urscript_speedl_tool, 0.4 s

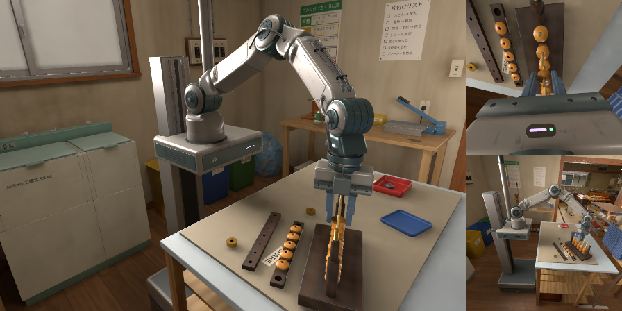R 219 342 538, 0 100 0, 92 0 -39, 29. Base. Camera 489, -1 33 94, 100 4 0

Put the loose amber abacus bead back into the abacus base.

speedl(in_tool([0.001, 0.001, 0.087, 0.00, 0.00, 0.00]), a=5)
rq_move(230)
set_base([0.000, 0.000, 0.000])
